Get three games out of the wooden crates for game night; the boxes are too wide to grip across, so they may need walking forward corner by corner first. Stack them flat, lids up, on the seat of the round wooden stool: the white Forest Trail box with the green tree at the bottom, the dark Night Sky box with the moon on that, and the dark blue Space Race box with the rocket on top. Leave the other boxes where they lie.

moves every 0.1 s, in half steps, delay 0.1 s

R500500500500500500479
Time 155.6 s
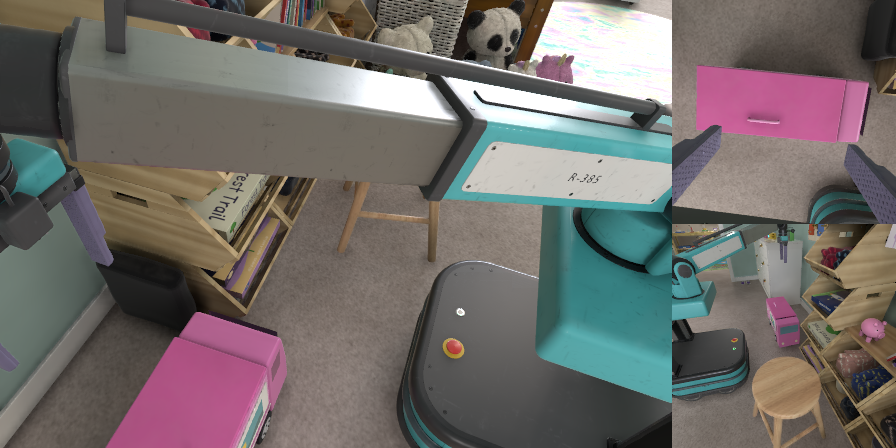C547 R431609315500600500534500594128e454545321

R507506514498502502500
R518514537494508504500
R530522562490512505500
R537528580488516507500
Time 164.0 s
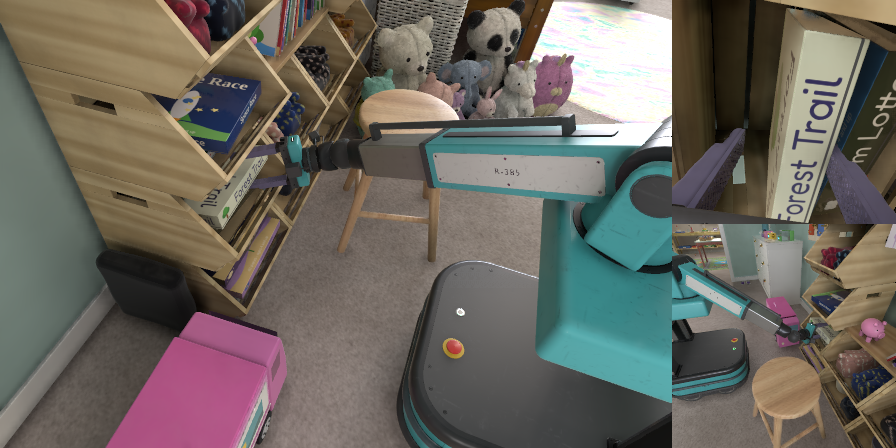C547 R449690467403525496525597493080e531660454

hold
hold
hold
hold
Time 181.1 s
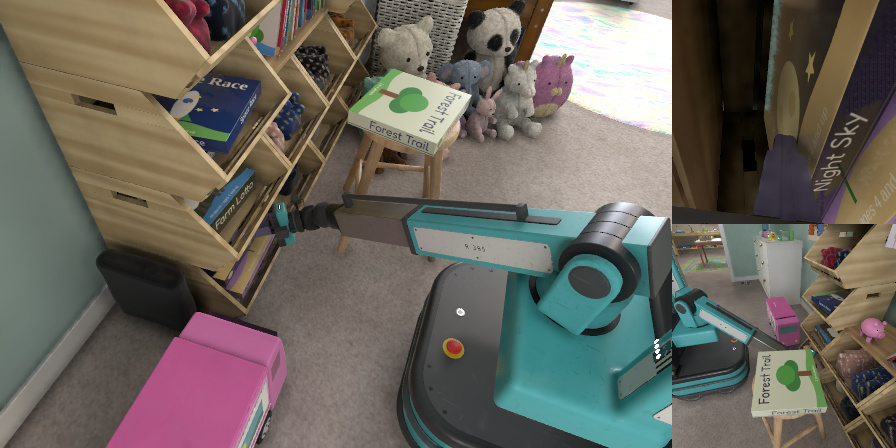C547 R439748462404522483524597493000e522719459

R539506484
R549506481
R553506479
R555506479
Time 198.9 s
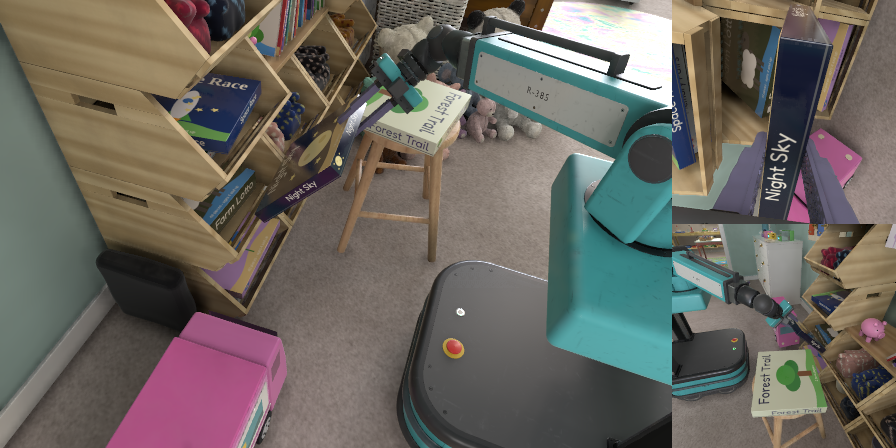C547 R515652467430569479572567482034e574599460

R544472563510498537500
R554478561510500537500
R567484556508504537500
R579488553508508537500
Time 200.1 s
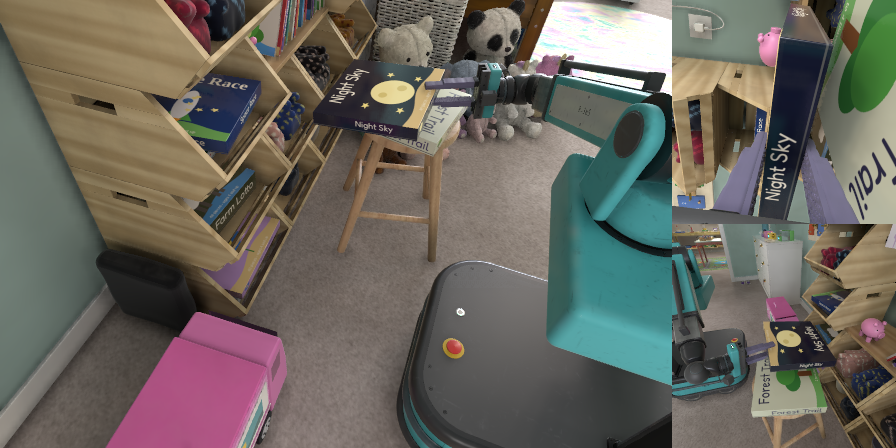C547 R565646501401513501512599496034e632627477

R602516538503514512500
R600522538505514510500
R590538536503512510500
R576552531502508508500
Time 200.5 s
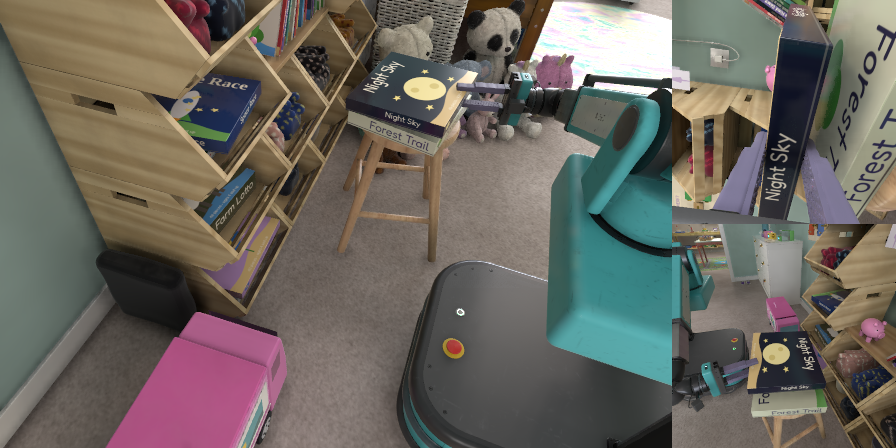C547 R587650509401504512504600499034e651636479

R547554519502506506500
R522546507
R504526500
R500508500
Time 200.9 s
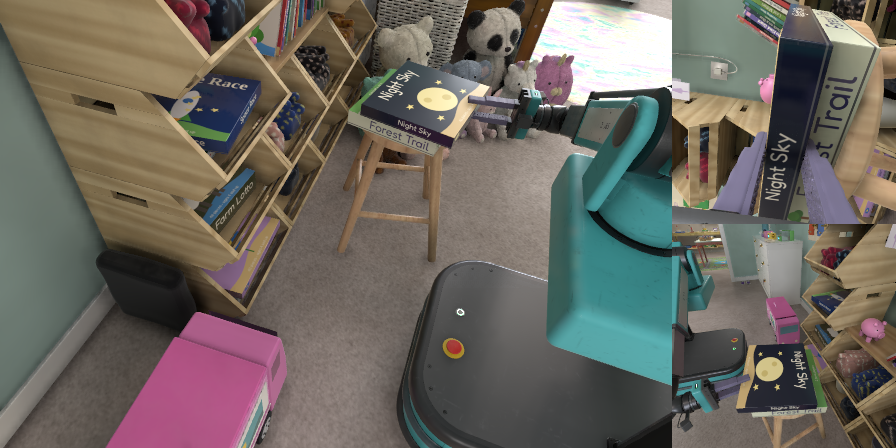C547 R599661513401500517500600500034e661648481

hold
hold
R500500500500498500517
hold
hold
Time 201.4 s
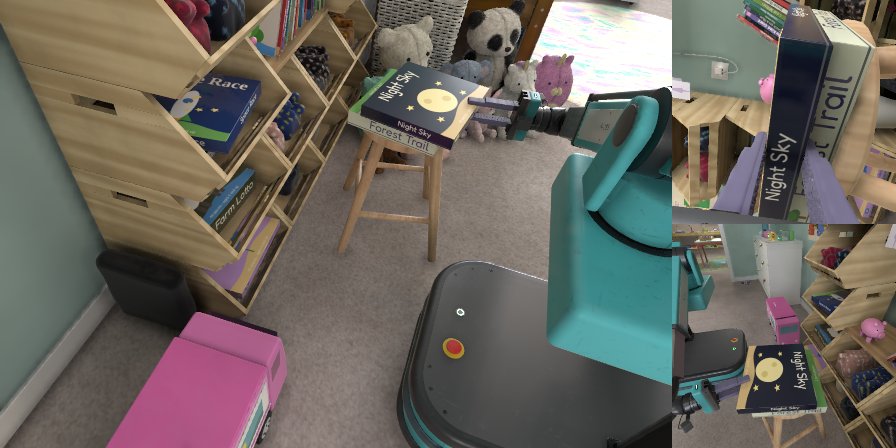C547 R599662513401500516500600500034e661649481

hold
hold
hold
R502500498
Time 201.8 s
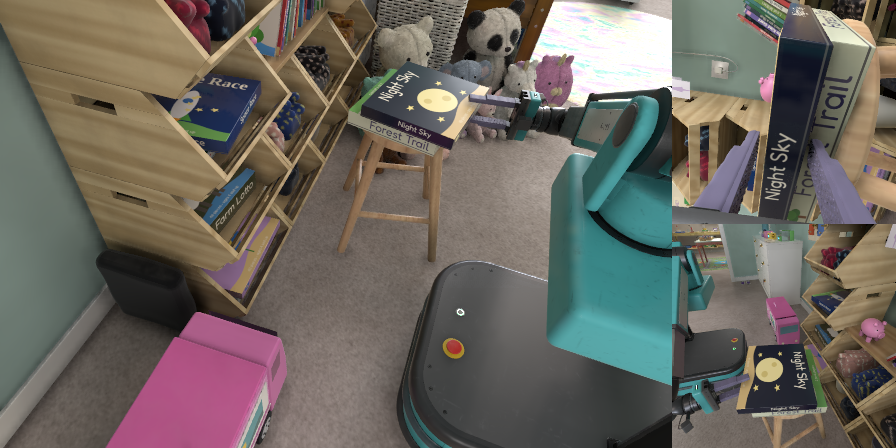C547 R599662513401500516500600500051e661649482

R521500487
R540500474
R540498462
R527494454
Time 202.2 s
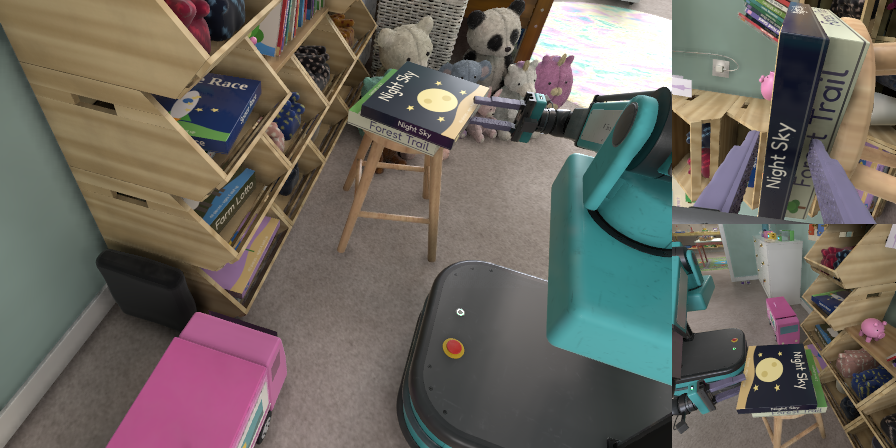C547 R602662512401500516500600500051e665650479

R503480452
R483466457
R472468470
R471478484
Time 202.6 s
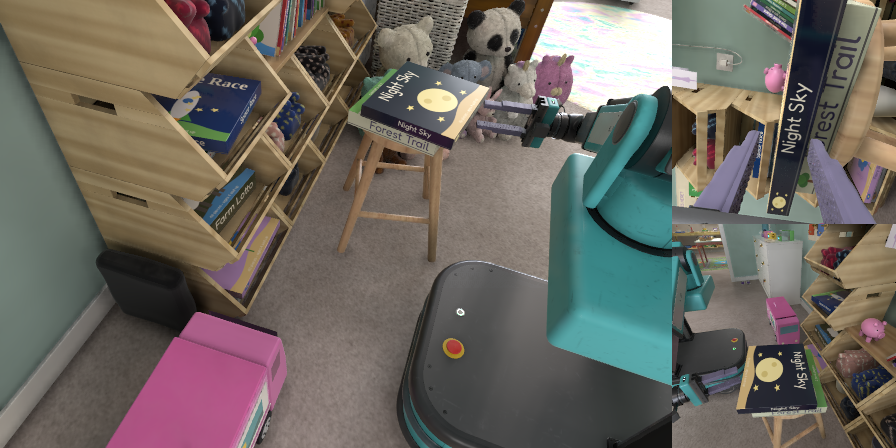C547 R605658501401500516500600500051e666645470

R478490497
R486496505
R490498507
R487498509
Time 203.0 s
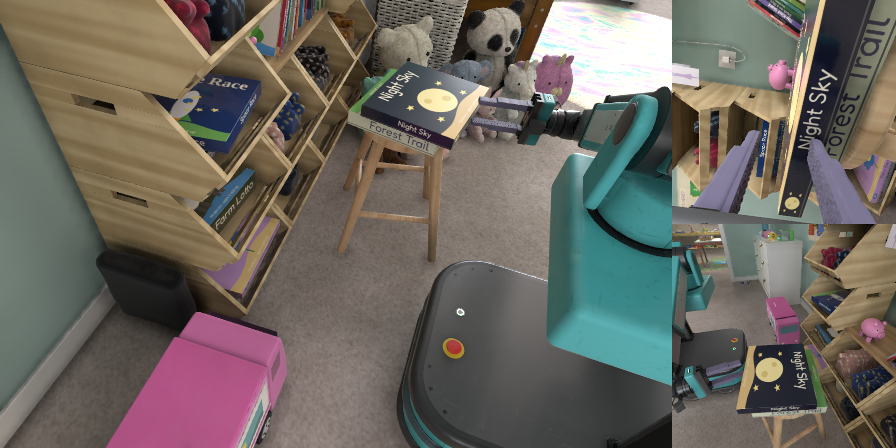C547 R600655499401500516500600500051e661643468

R483498511
R479498513
R477496513
R477496513
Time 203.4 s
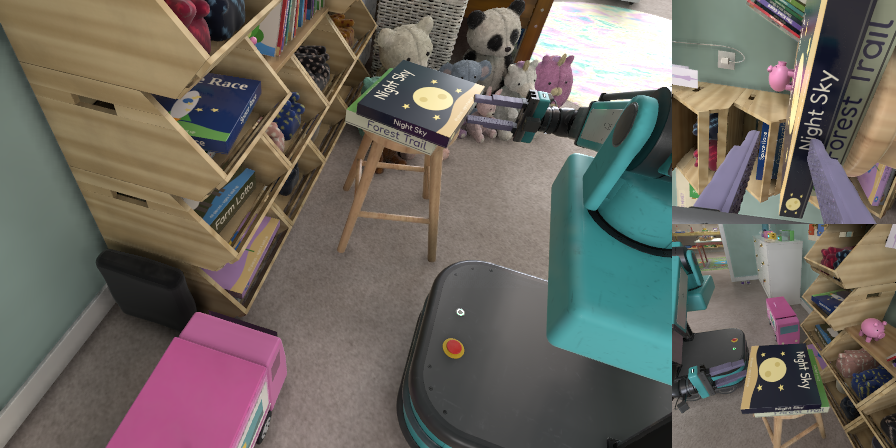C547 R597655502401500516500600500051e659642470

R479496513
R481498511
R488500505
R494500502
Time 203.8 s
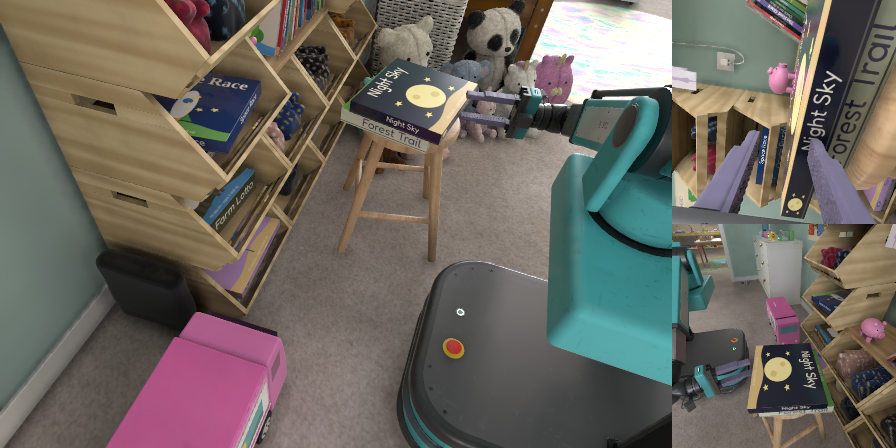C547 R593654504401500516500600500051e655642472

hold
hold
R509484483498498496523
R516466461496496492500
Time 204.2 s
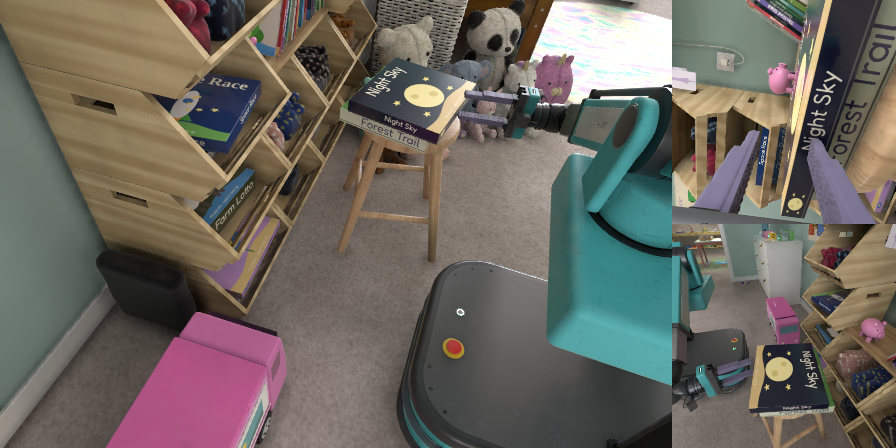C547 R592654504401500516500600500051e655642472

R499446448495492488500
R469434448493488484500
R439438456493486482500
R416452469493486482500
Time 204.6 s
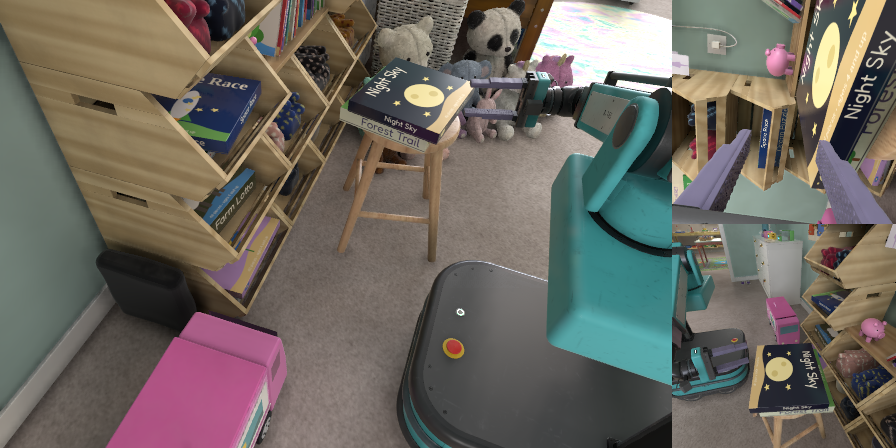C547 R589642494401511509511599496074e653627466

R403468480493486484500
R399476488493488486500
R396482492495488486500
R394484492495488486500
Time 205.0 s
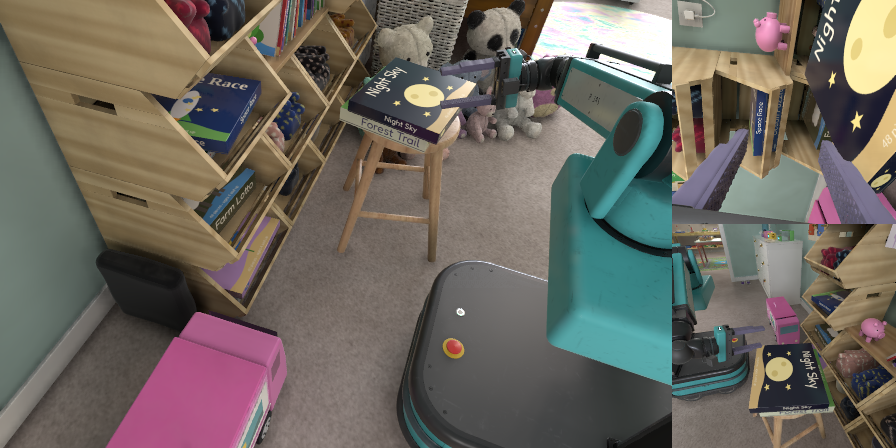C547 R569635490403524498524597493074e636612467

R394486492495490486500
R396488492495492486500
R396490490495492486500
R395492488497494486500
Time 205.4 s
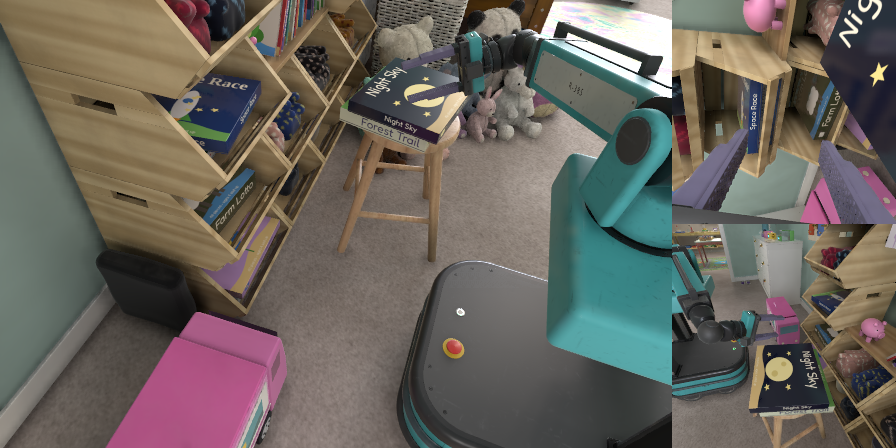C547 R549633488406534491534594492074e616603470

R395494484497496488500
R397494480497496488500
R397496476497496488500
R397496476499498488500
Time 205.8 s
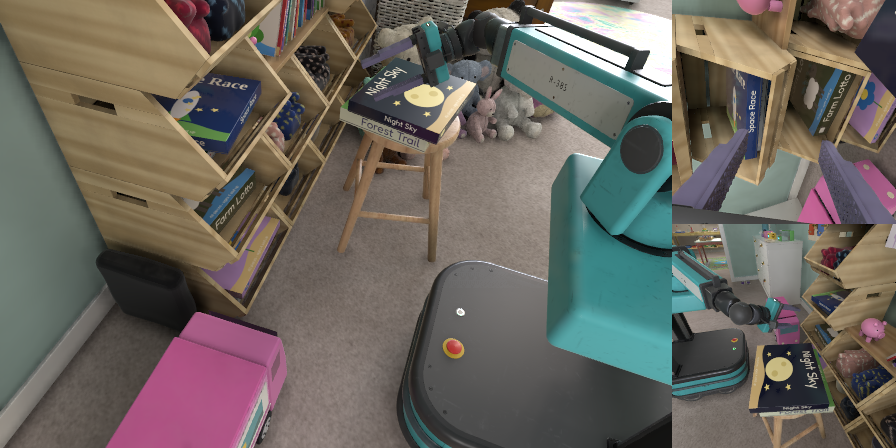C547 R524631484411544485546589491074e595597470

R397496476499498488500
R397496474499498488500
R397496474499500490500
R397498474499500490500
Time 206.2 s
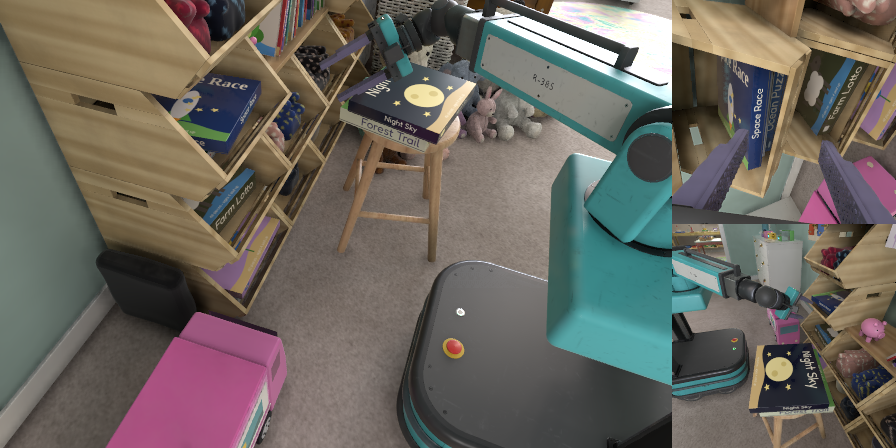C547 R504630479416551483553584491074e574592468

R397500476499500490500
R397502476499500490500
R399508474499500490500
R403514474498498492500
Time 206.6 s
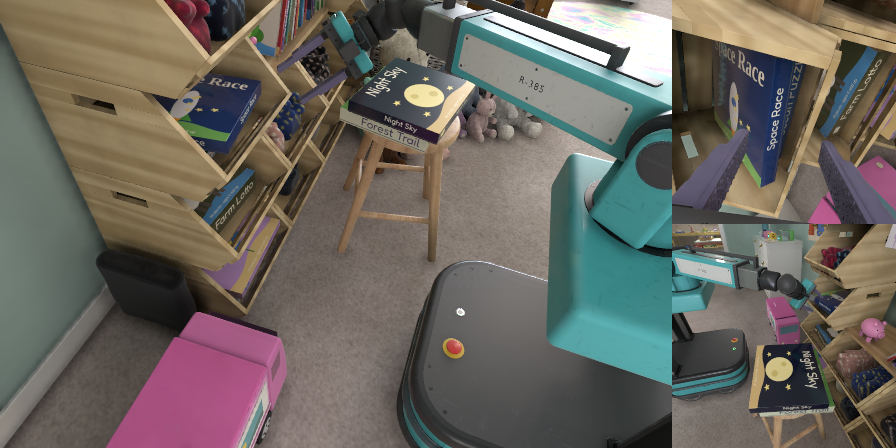C547 R480631473421558483561579490074e552588465

R419516479498498496500
R441518484498500498500
R468512492
R490504497
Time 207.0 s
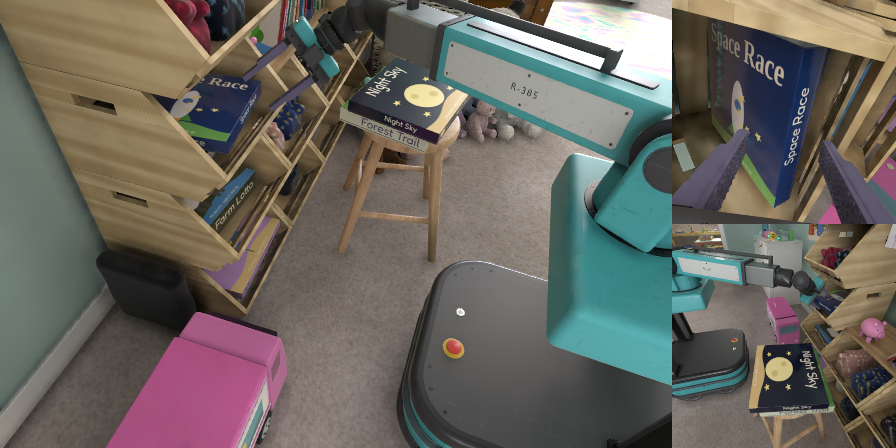C547 R464634468423561481564576489074e535589463

hold
hold
R480514505502500504506
R457526507502502506500
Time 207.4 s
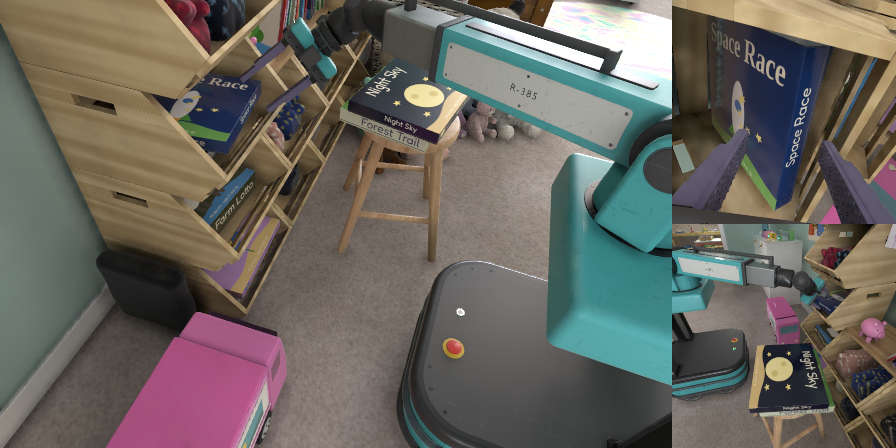C547 R463634468423561481563577489074e534589463

R451532507
R458528505500500502500
R464526504
R468526504
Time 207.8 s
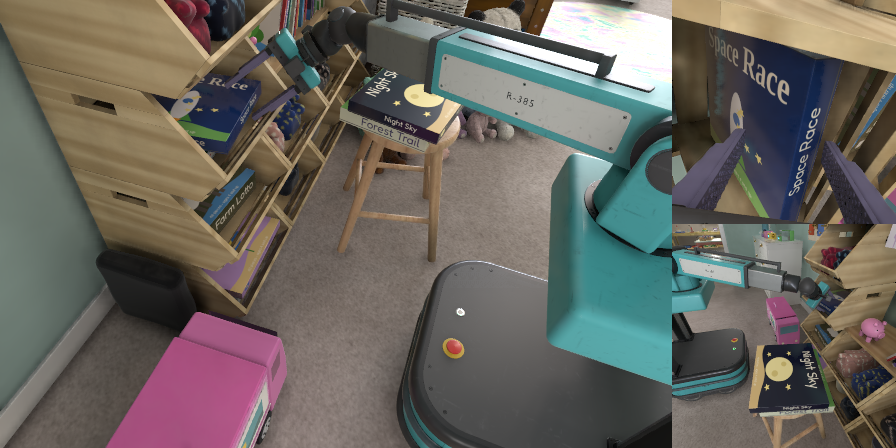C547 R454641470421559482561579489080e527596464

R472522504
R476518505502500502500
R484504503502500506500
R494488502501500514500
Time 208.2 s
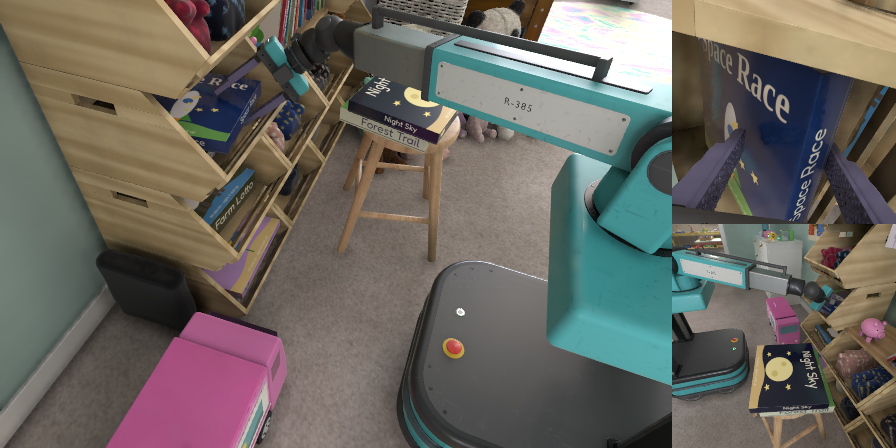C547 R448645471421558482560579490080e521600465

R500474500503500522500
R502468500504502528500
R502466500506502530500
R504468498506500530500
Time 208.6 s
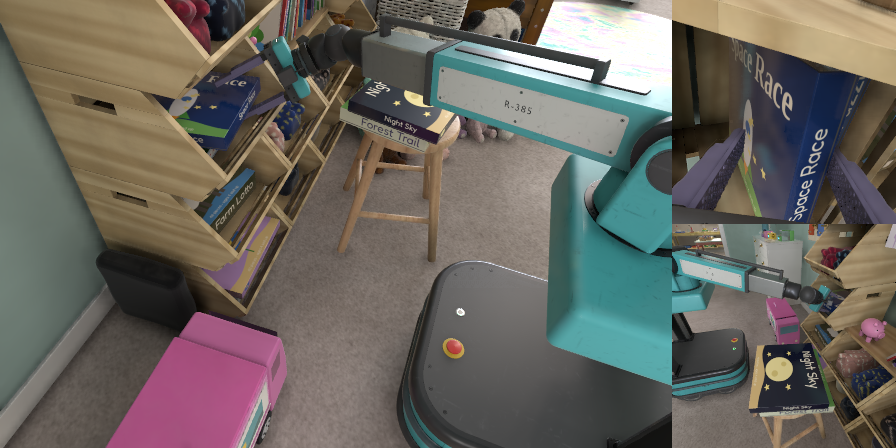C547 R448641471413546483548587491080e525604464

R504468498506500530500
R502468500504500528500
R502474500503500522500
R502482500503500514500
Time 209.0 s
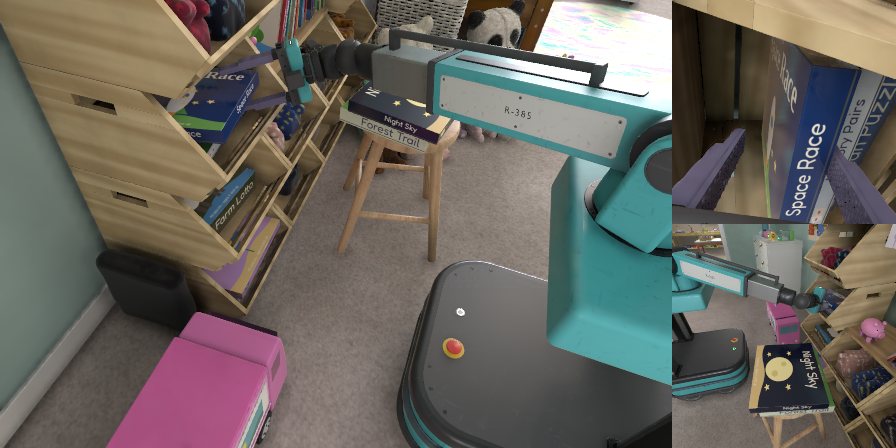C547 R448634470405527485528596495080e531609463

R502490500502500508500
hold
hold
hold
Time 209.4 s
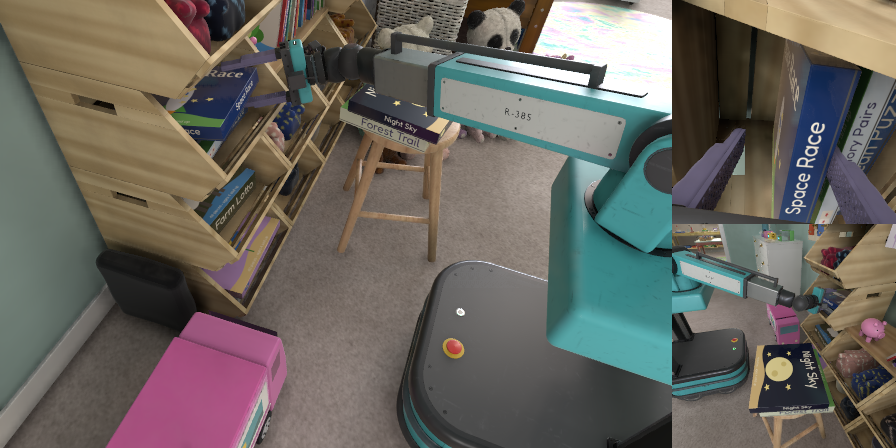C547 R449632471403520486521598496080e533611462

R500500500500500500460
R500500500500500500460
R500500500500500500460
hold
R500500500500500500460
R500500500500500500475
hold
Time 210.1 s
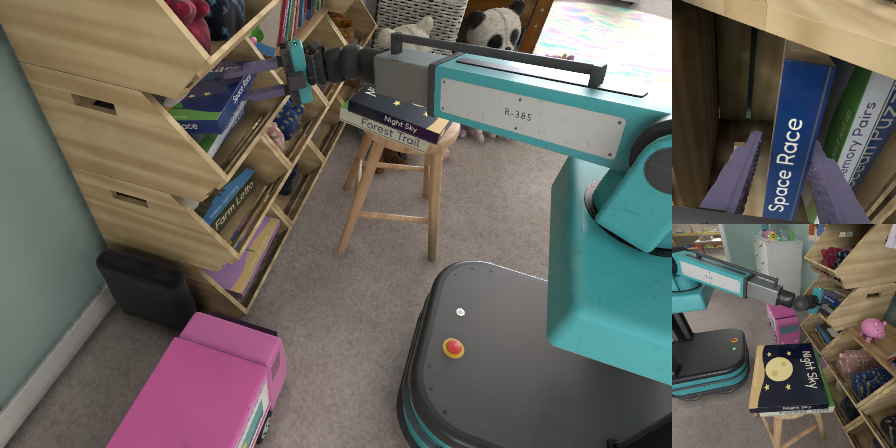C547 R449632471403520486521598496040e533612463

hold
hold
hold
R512496495500498502500
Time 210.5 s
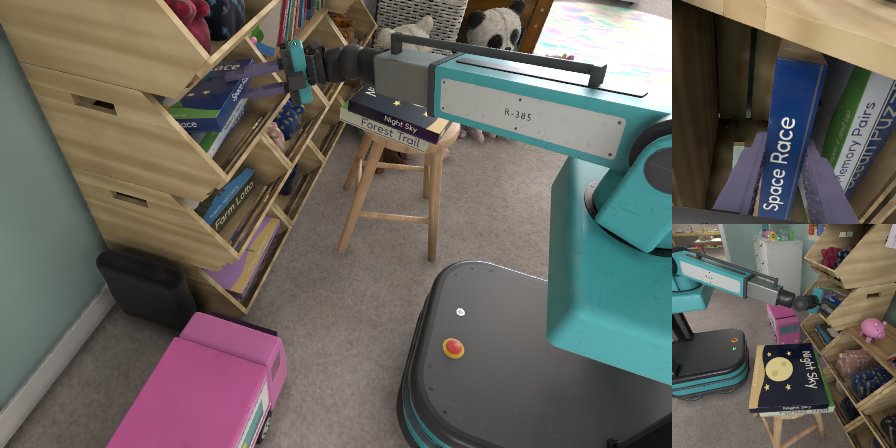C547 R449632471403520486521598497034e533612462

R535492484500494506496
R563486478501490512500
R588482477501488516500
R601482484501488516500
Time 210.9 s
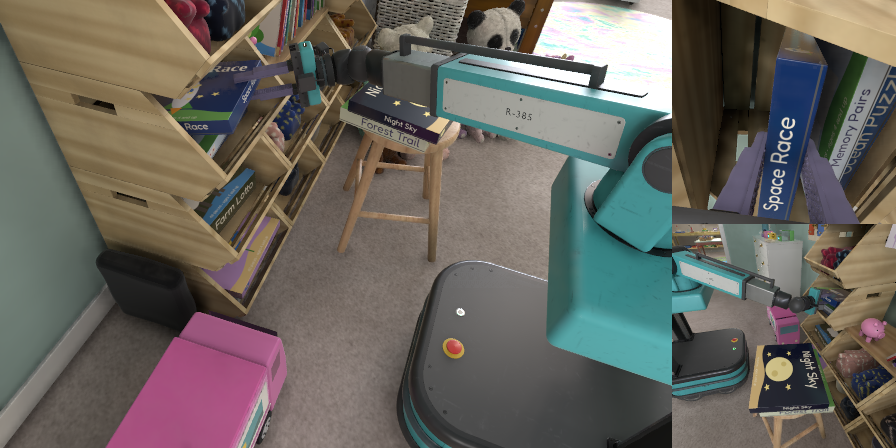C547 R454631468403518483519598497034e539612462

R605482490501488516500
R604484496501488514500
R604484500501490514500
R604486502499490512500
